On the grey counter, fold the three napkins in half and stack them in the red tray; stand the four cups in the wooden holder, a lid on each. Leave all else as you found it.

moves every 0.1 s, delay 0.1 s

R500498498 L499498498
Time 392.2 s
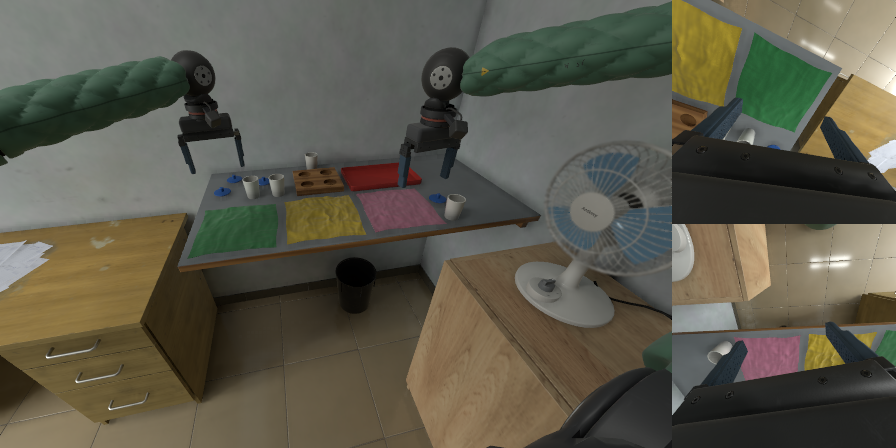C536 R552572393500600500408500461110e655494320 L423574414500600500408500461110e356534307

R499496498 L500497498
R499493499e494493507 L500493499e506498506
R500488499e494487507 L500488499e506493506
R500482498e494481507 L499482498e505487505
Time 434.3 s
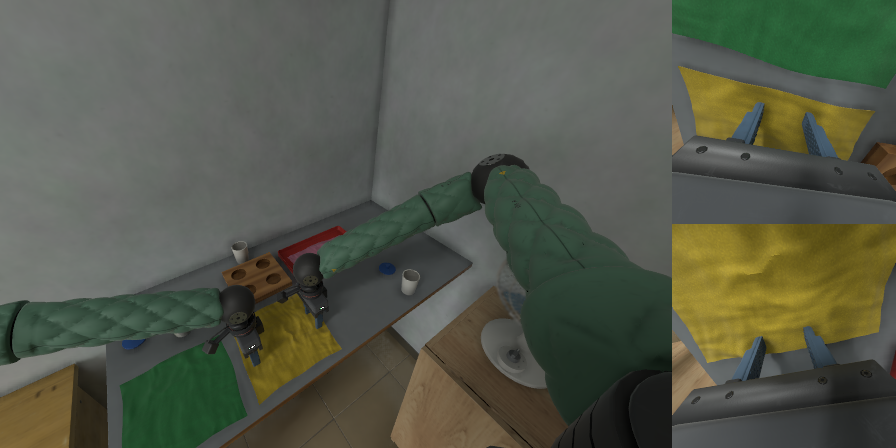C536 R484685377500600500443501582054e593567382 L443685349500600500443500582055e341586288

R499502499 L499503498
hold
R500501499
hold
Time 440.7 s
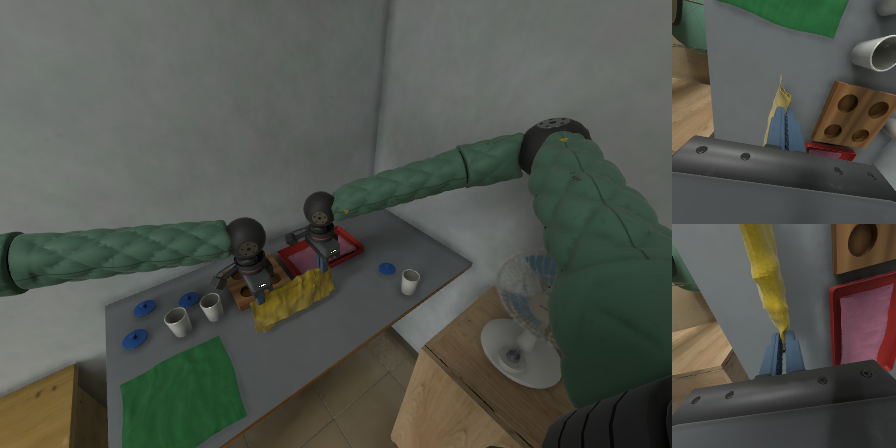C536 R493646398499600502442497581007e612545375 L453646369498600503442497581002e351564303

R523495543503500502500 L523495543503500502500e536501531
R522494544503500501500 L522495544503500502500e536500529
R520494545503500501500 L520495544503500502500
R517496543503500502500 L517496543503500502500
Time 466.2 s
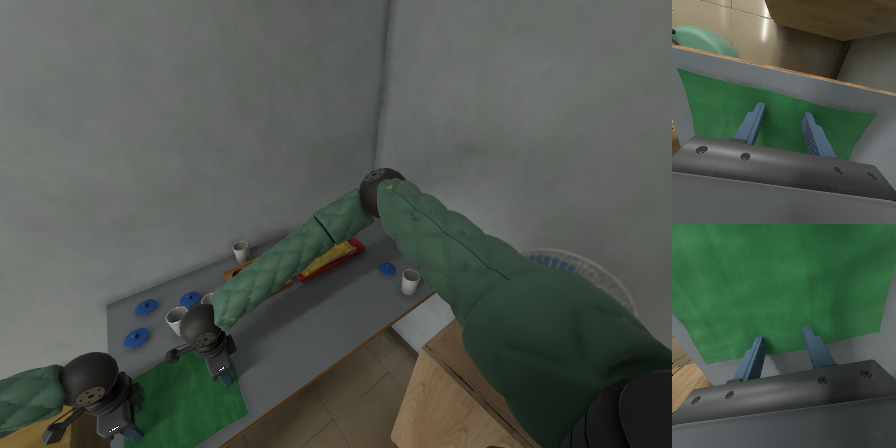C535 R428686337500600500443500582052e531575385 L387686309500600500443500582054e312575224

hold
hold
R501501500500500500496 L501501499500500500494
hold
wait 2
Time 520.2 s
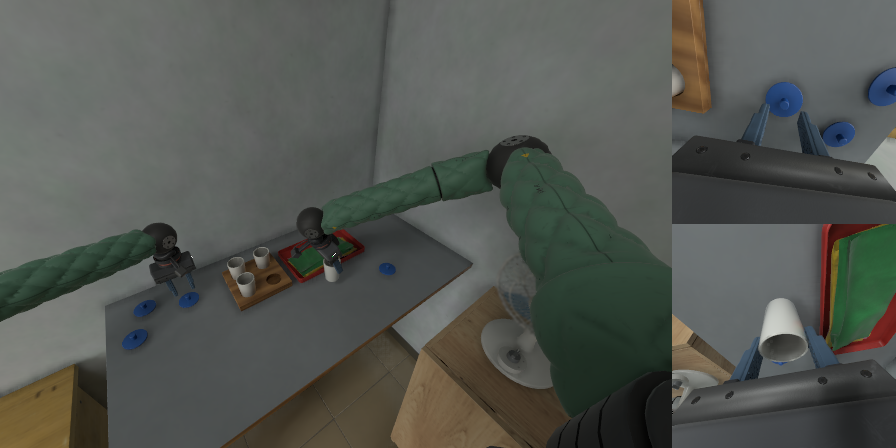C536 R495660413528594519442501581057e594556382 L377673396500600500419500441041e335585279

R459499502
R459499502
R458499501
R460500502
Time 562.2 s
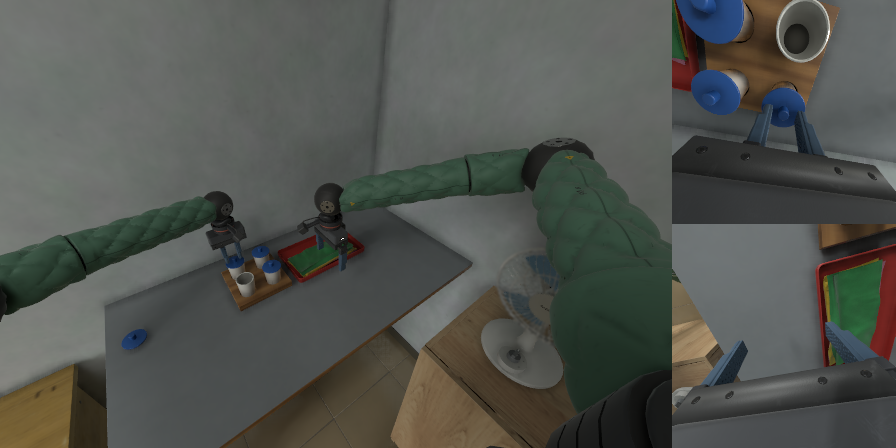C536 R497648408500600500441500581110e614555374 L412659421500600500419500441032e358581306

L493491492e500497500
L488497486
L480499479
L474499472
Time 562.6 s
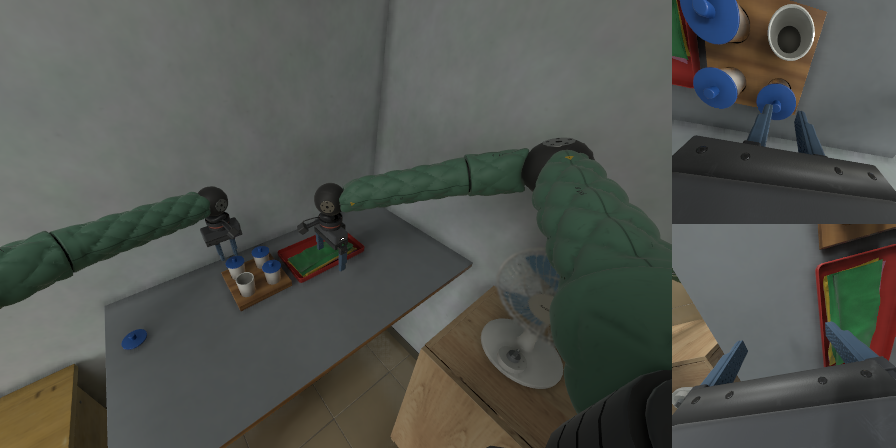C536 R497648408500600500441499581110e614555374 L408657417500600500419500441032e352579301

L469499467e478501478
L467500464
L466500464
L467501465
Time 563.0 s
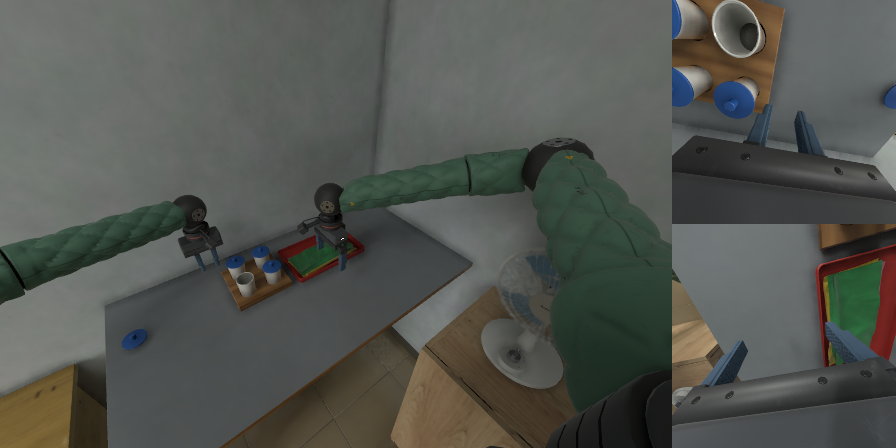C536 R497648408500600501441499581110e614555374 L395657403500600501419500441032e339578287

L469501466e481501474
L471502468e484500477
L471503470e485502476
L469507468e485505473
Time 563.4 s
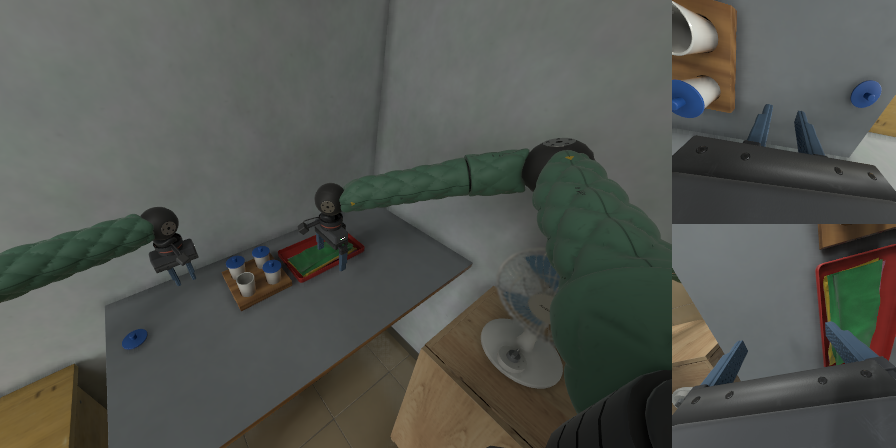C536 R497648408500600500441499581110e614555375 L382658389500600501419500441032e329577273

L470508468e487505475
L469510467e487504473
L470511468e489505475
L472513470e490505475
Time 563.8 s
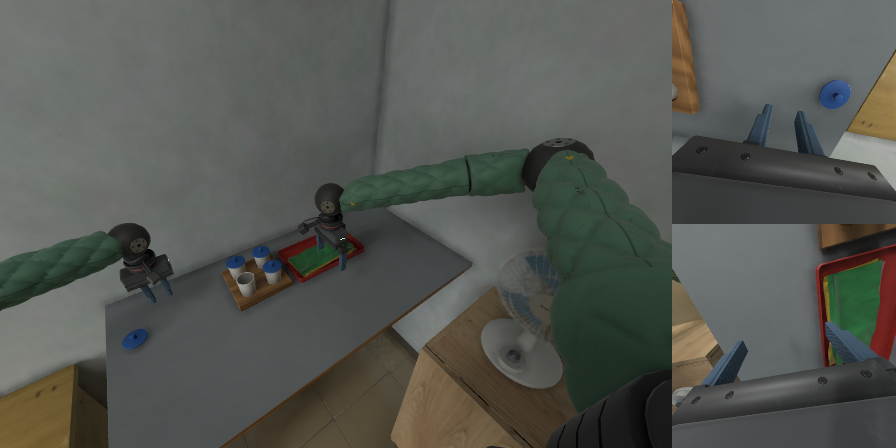C536 R497648408500600500441500581110e615555375 L369663376500600501419500441032e322578258

L475514473e493505481
L479513477
L482513481
L487514485
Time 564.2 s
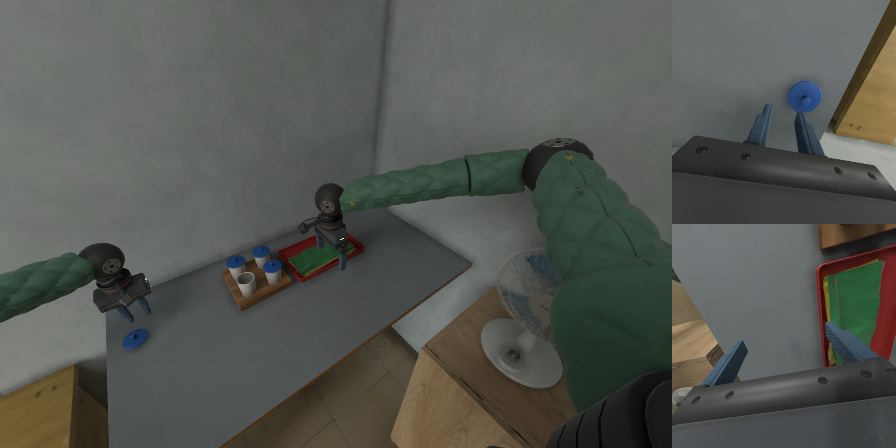C536 R497648408500600501441500581110e615555375 L358669365500600501419501441032e318579248

L490515489
L493516492
L495514494
L497512495
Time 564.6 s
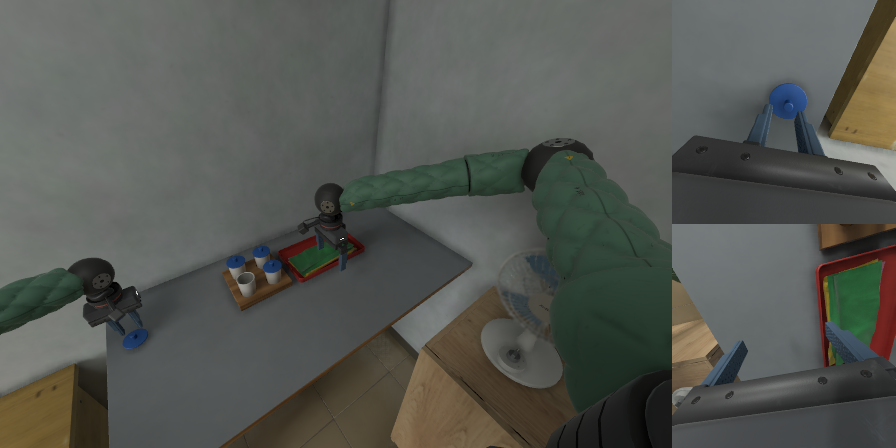C536 R497648408500600500441500581110e615555375 L354676361500600500419500441032e318582245

L499506497
hold
hold
hold
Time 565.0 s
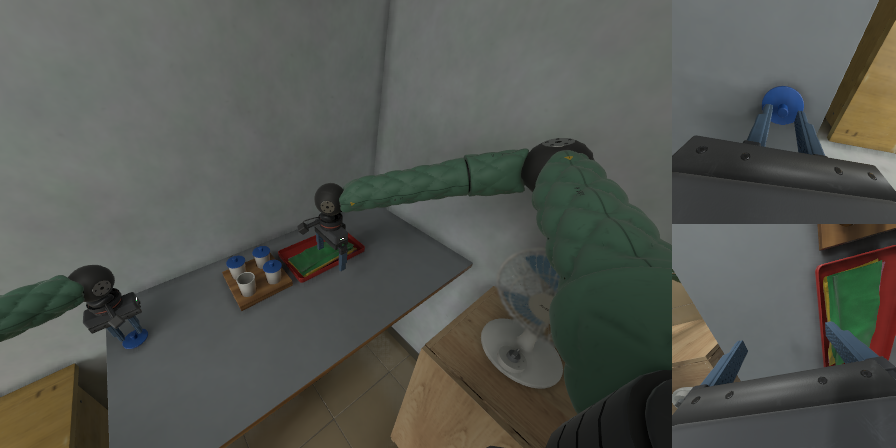C536 R497648408500600501441500581110e614555375 L353679360500600500419500441032e318583245

hold
hold
L502499500
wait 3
L501500500
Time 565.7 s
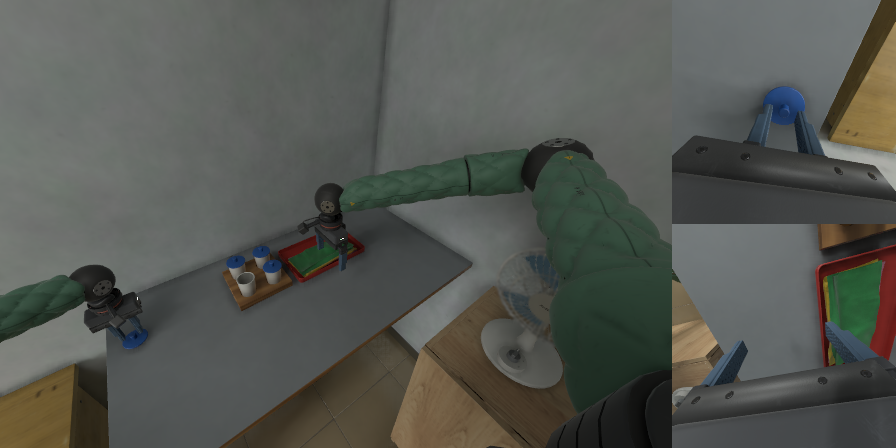C536 R497648408500600500441500581110e615555375 L354679361500600500419500441032e318583245

L501503500500500500497
L501505499
L501506499
L501505499
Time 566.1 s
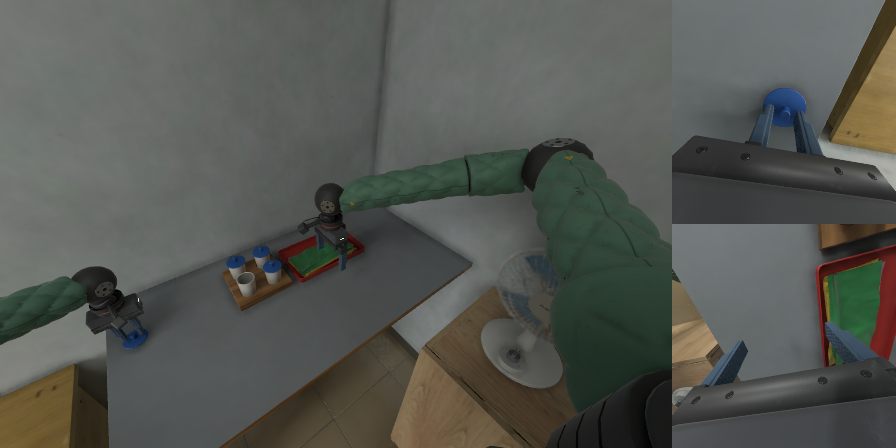C536 R497648408500600500441500581110e614555375 L354682361500600500419500441029e318584245

L501504499
hold
hold
hold
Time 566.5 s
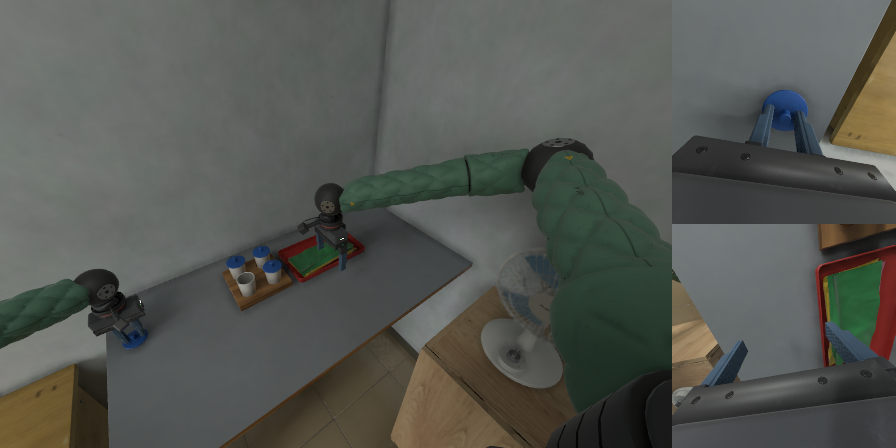C536 R497648408500600500441500581110e615555375 L354683361500600500419500441029e319585246

L500499499500499500494
hold
hold
L501498499500500500494
hold
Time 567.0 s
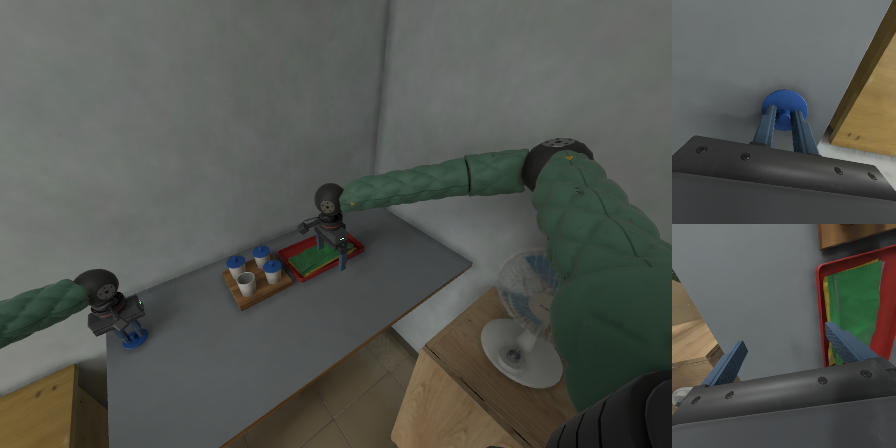C536 R497648408500600500441500581110e615555375 L354683361500600500419500441017e319585246

L501498499500500500494
hold
L501498499500500500495
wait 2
L501492500e502496508
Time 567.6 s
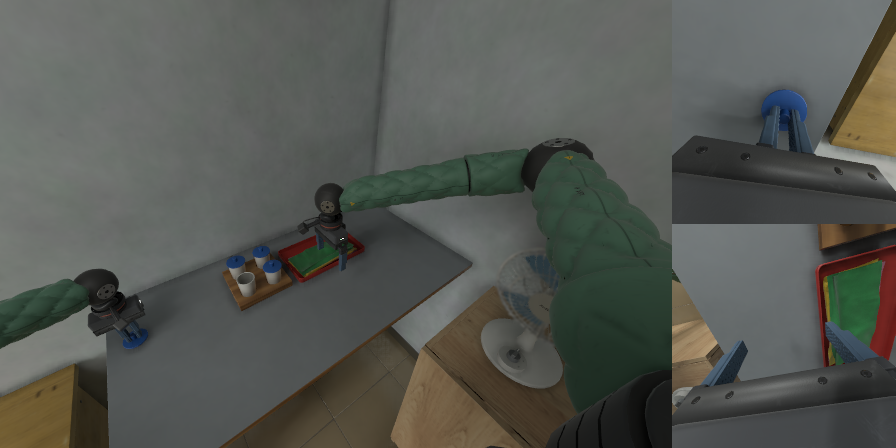C536 R497648408500600500441500581110e615555375 L354683361501600500419500441014e319585246

L502484500
L503477500
L504476501
L506477503
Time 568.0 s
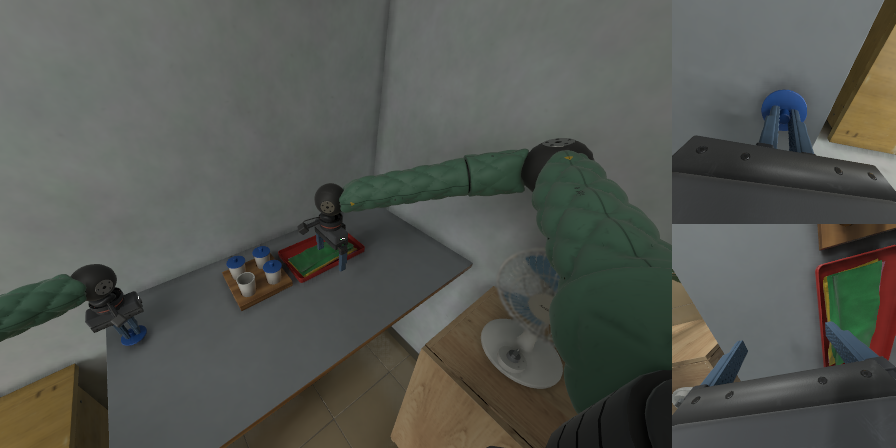C536 R497648408500600500441500581110e615555375 L355677361500600500419500441014e318581245

L510480504
L517481508
L524481512
L531482516e511498531
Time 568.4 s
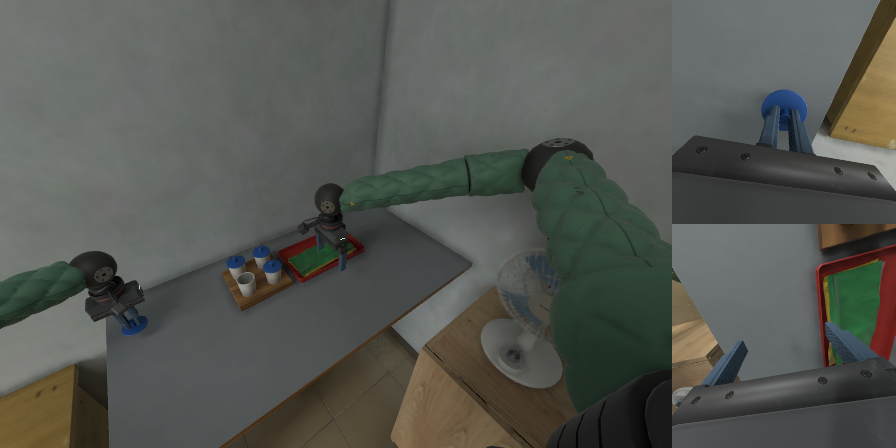C535 R497648408500600501441500581110e615555375 L360668364501600500420500441014e319579250

L537483519e514498537
L541483522
L543485523
L542487523
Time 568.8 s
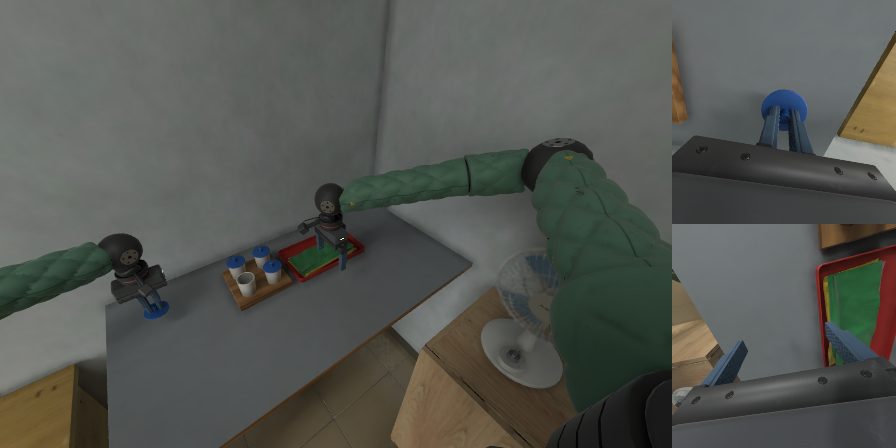C536 R497648408500600500441500581110e614555375 L376661373500600500419500441014e324578262

L542489522e522502541
L539491521e522502538
L536493520e523505536
L536495520e525504537
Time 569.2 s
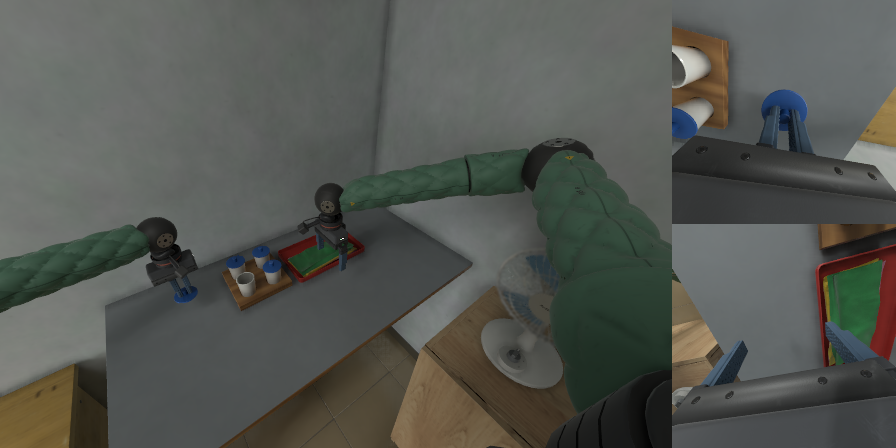C536 R497648408500600500441500581110e614555375 L393658383500600500419500441014e331578276

L539496521
L539496522
L537497521
L533496519
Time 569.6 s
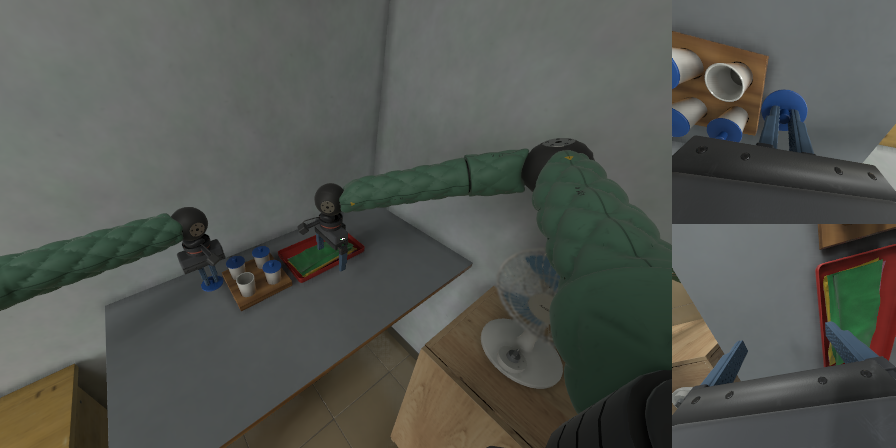C536 R497648408500600500441500581110e614555375 L410657393500600500419500441014e341580290

L530496516e527502530
L523498512e522502523
L517499509
L513503506
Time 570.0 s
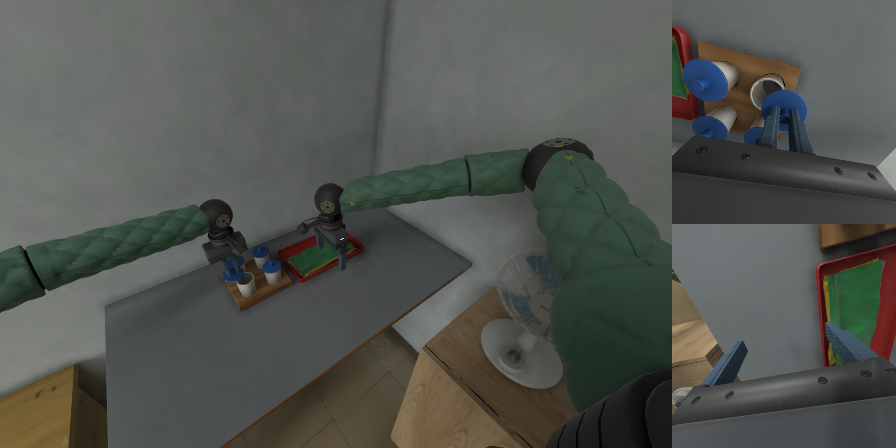C536 R497648408500600500441500581110e614555374 L422656400500600500420500441014e349580298

L510506504
L507508502
L504506501
L502502500
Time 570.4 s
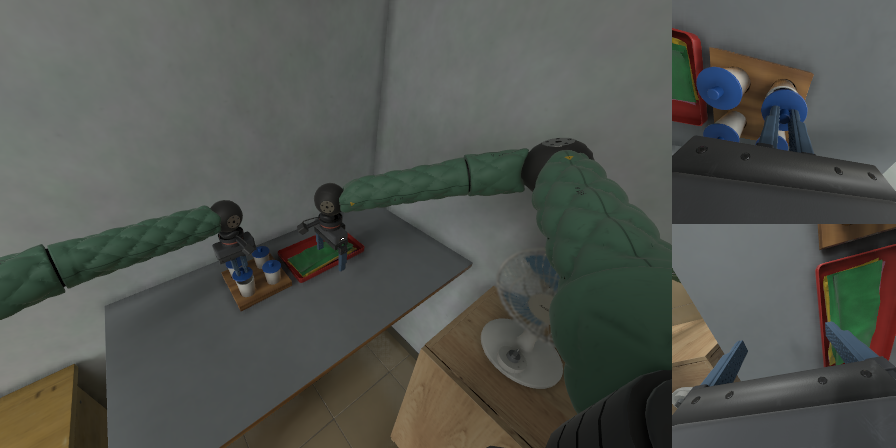C536 R497648408500600500441500581110e614555374 L426659402500600500419500441014e352582301

hold
hold
hold
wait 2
L498499498
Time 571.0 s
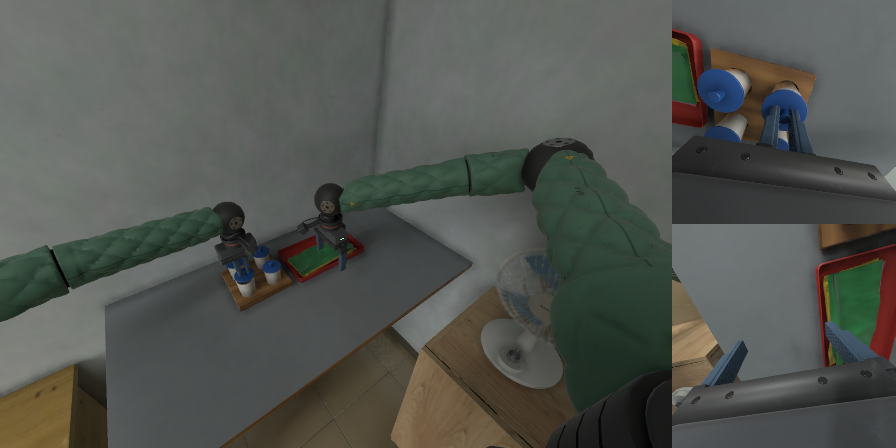C536 R497648408500600500441499581110e614555374 L426660403500600500419500441014e352582301

hold
hold
hold
L500500498500501501500
L500502498
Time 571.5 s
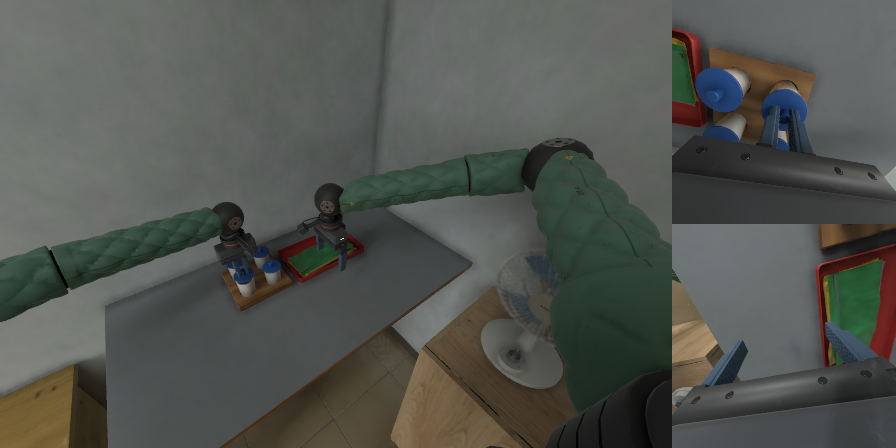C536 R497648408500600500441500581110e614555374 L426660402500600500419500441014e352582301

L500503498
L499503498
L499503498
L499503498
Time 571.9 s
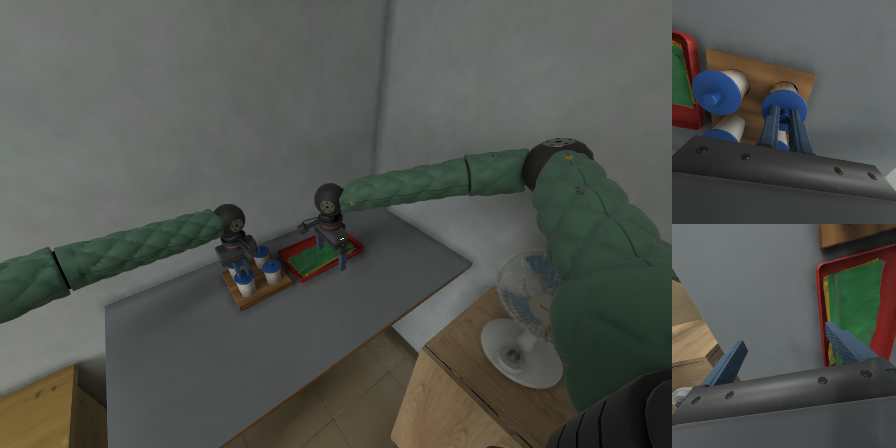C536 R497648408500600500441500581110e614555374 L426662402500600500419500441014e352583301

L500503499
L500502499
L500501498
L499500498
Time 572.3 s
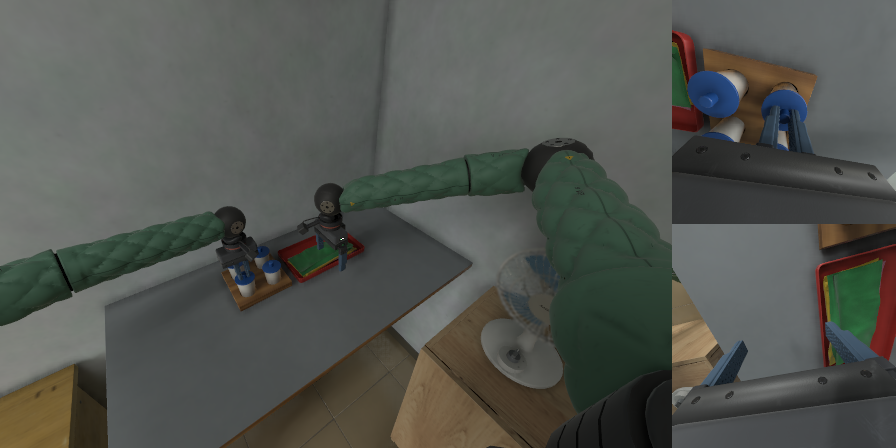C536 R497648408500600500441500581110e614555374 L426664402500600500419500441014e353584301

L499500498
hold
hold
L499500499500500500518
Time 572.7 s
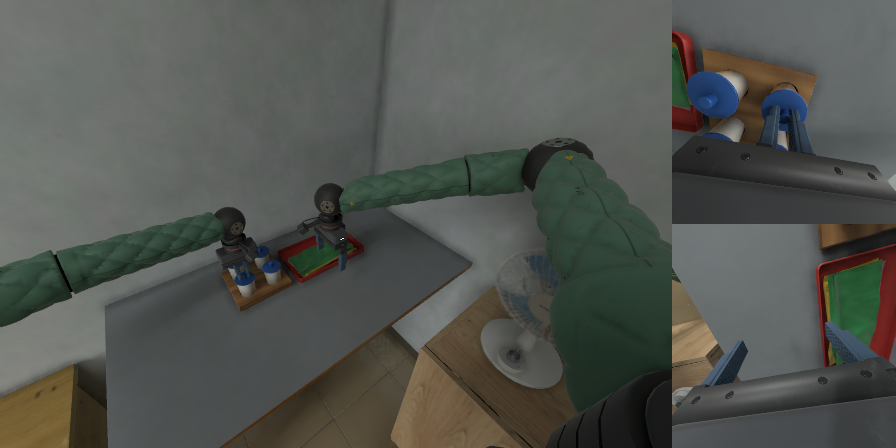C536 R497648408500600500441499581110e614555375 L426664402500600500419500441014e352584301

hold
hold
L500498498
hold
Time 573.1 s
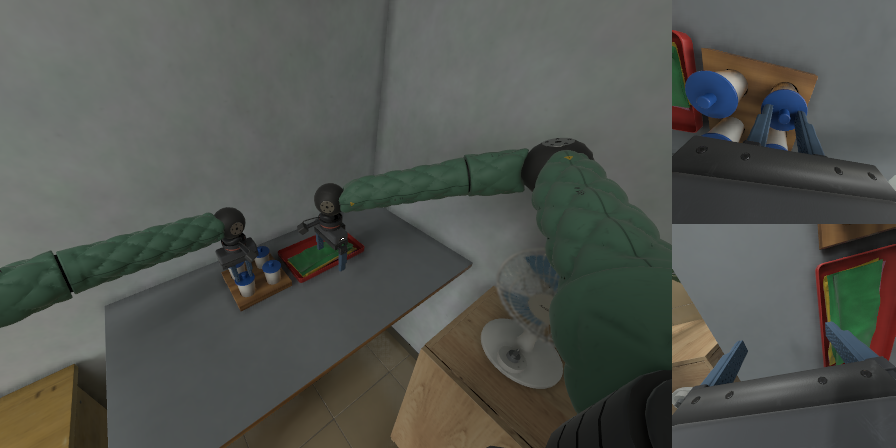C536 R497648408500600500441500581110e614555374 L426664402500600500419500441032e353584301

hold
hold
L499492498
L499485498500500500503
L500480498e504492506
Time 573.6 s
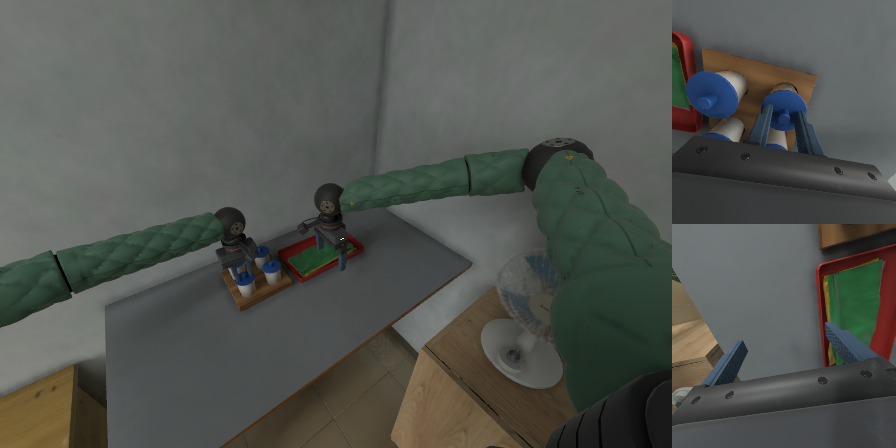C536 R497648408500600500441500581110e614555374 L426662402500600500419500441032e352583300

L500480497500500500506
L500482493
L500486487500500500513
L499488477
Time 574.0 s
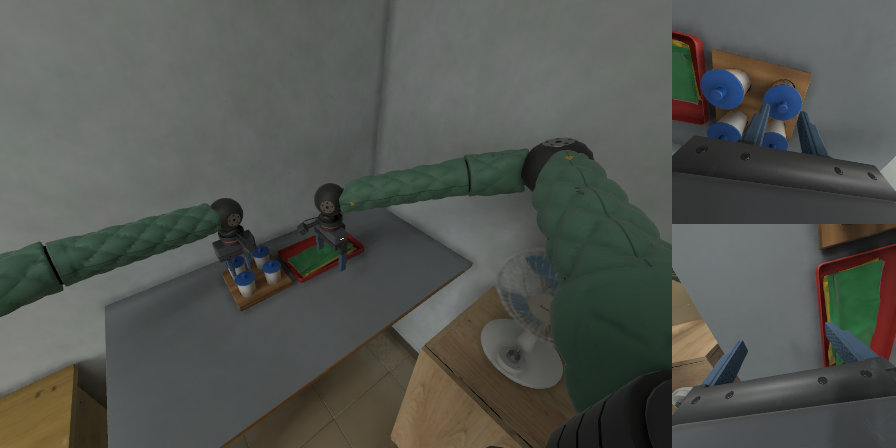C536 R497648408500600500441500581110e614555374 L426655400500600500419500441050e350579299

L499488467500500500517
L499489459e484496484
L499489453500500500518
L499490450
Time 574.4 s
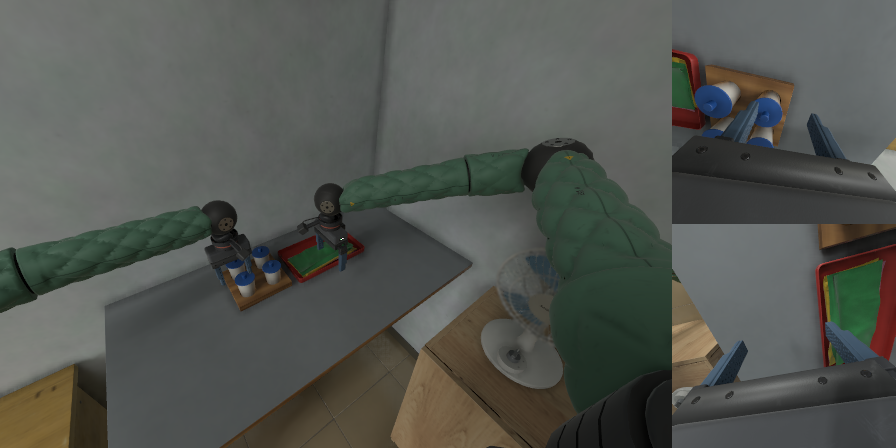C536 R497648408500600500441500581110e614555374 L426650386499600500419500441080e341576290

L499491449499500500514
L499493452e484501478
L499494457500500499508e486499480
L499496466
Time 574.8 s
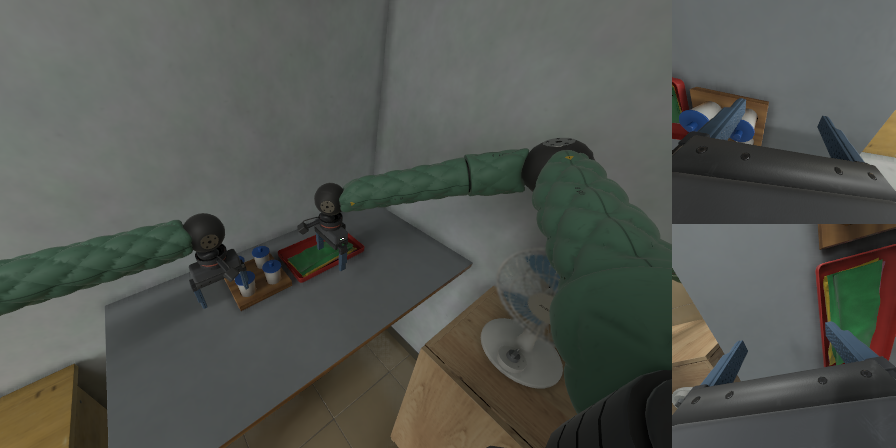C536 R497648408500600500441499581110e614555375 L426648365499600500419500441110e332576279

L499497475499500500500
L500498485
hold
hold
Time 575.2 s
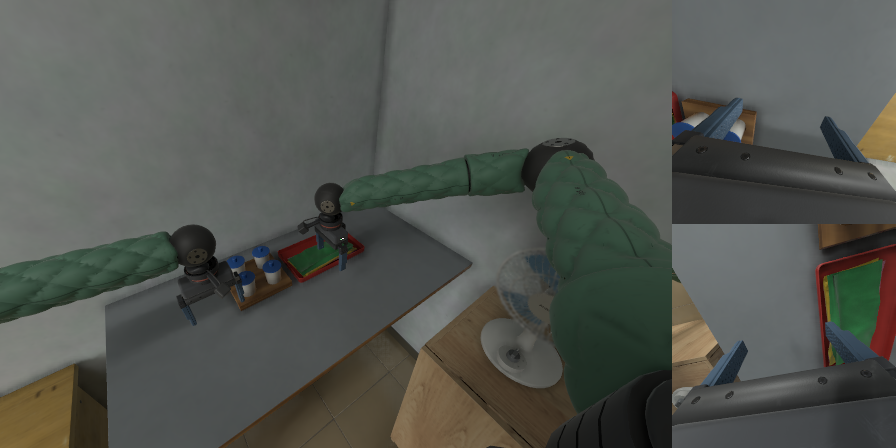C536 R497648408500600500441499581110e614555375 L426647357500600500419500441110e330576276

hold
hold
hold
hold
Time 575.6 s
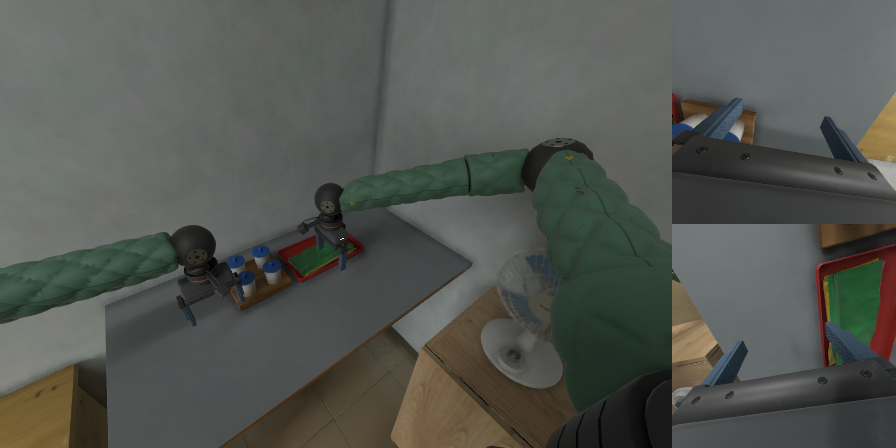C536 R497648408500600500441500581110e614555375 L426647357500600500419500441110e330576276

hold
hold
hold
hold
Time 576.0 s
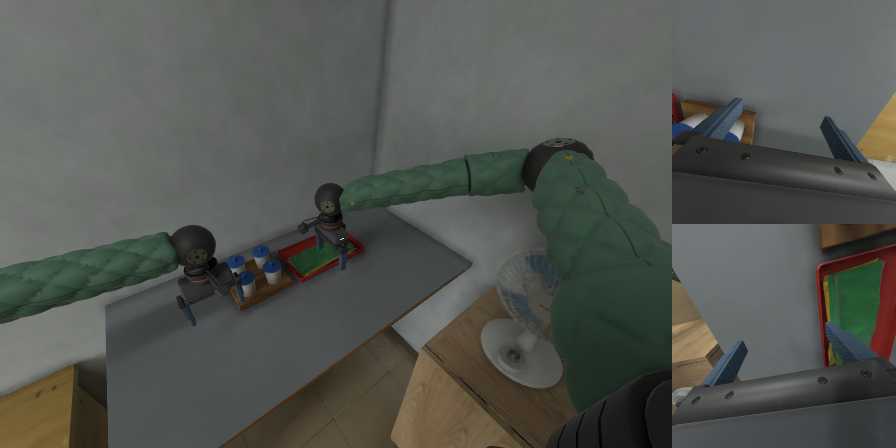C536 R497648408500600500441499581110e614555375 L426647357500600500419500441110e330576276

hold
hold
hold
hold
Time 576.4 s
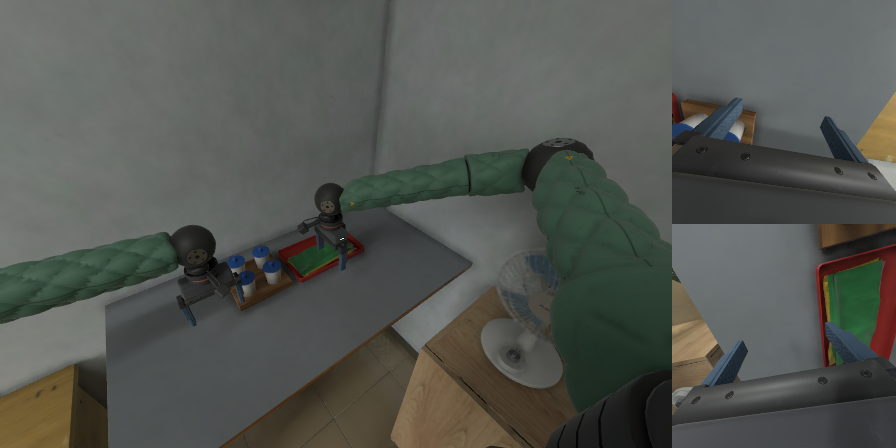C536 R497648408500600500441500581110e614555375 L426647357500600500419500441110e330576276

done
